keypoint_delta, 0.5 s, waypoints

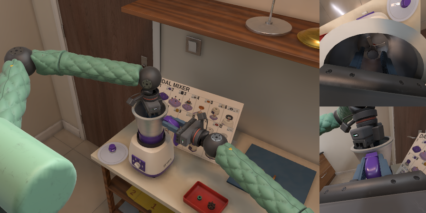R 34 750 881, -79 0 62, 62 0 79, 29. L -37 797 937, 0 100 0, -32 0 95, 42. Base. Camera 1039, 0 61 79, 100 0 0

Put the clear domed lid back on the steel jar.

R501500501516499520480499475 L500478500500500500501500500 B499500500
